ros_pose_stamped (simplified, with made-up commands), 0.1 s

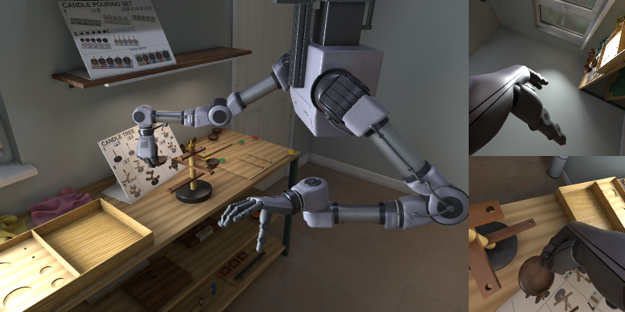R 600 -319 168, -18 -39 -90, 16 89 -42, 0, tips 14 42 124, 21 53 125, 5 52 125, -12 43 56, -28 40 51. L 314 365 309, 59 53 -61, -77 13 -62, 96, tips 15 12 123, 26 -105 124, 5 -106 125, -16 -106 122, -40 -102 103. Base. Camera 408 1022 851, -10 -89 -44, -99 10 1
right_pose: {position: {x: 0.6004, y: -0.3192, z: 0.1678}, orientation: {x: -0.100, y: -0.970, z: 0.208, w: 0.074}}
right_gripper: {position: 0.0000}
right_thumb: {thumb_x: 0.0144, thumb_y: 0.0423, thumb_z: 0.1240}
right_index: {index_x: 0.0210, index_y: 0.0533, index_z: 0.1252}
right_middle: {middle_x: 0.0050, middle_y: 0.0519, middle_z: 0.1247}
right_ring: {ring_x: -0.0118, ring_y: 0.0429, ring_z: 0.0560}
right_little: {little_x: -0.0277, little_y: 0.0401, little_z: 0.0506}
left_pose: {position: {x: 0.3144, y: 0.3647, z: 0.3093}, orientation: {x: -0.658, y: 0.610, z: -0.037, w: 0.440}}
left_gripper: {position: 0.0960}
left_thumb: {thumb_x: 0.0150, thumb_y: 0.0120, thumb_z: 0.1231}
left_index: {index_x: 0.0259, index_y: -0.1055, index_z: 0.1244}
left_middle: {middle_x: 0.0050, middle_y: -0.1062, middle_z: 0.1253}
left_ring: {ring_x: -0.0161, ring_y: -0.1064, ring_z: 0.1217}
left_little: {little_x: -0.0397, little_y: -0.1020, little_z: 0.1032}
base: {forward: 0.0000, left: 0.0000, turn_left: 0.000}

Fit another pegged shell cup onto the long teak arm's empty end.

right_pose: {position: {x: 0.5860, y: -0.2673, z: 0.1567}, orientation: {x: -0.094, y: -0.971, z: 0.205, w: 0.078}}
right_thumb: {thumb_x: 0.0187, thumb_y: 0.0715, thumb_z: 0.1097}
right_index: {index_x: 0.0200, index_y: 0.0356, index_z: 0.1170}
right_middle: {middle_x: 0.0050, middle_y: 0.0387, middle_z: 0.1175}
right_ring: {ring_x: -0.0117, ring_y: 0.0430, ring_z: 0.0560}
right_little: {little_x: -0.0275, little_y: 0.0402, little_z: 0.0506}
left_pose: {position: {x: 0.3144, y: 0.3649, z: 0.3094}, orientation: {x: -0.658, y: 0.610, z: -0.037, w: 0.440}}
left_thumb: {thumb_x: 0.0150, thumb_y: 0.0119, thumb_z: 0.1231}
left_index: {index_x: 0.0259, index_y: -0.1054, index_z: 0.1244}
base: {forward: 0.0001, left: 0.0000, turn_left: 0.000}
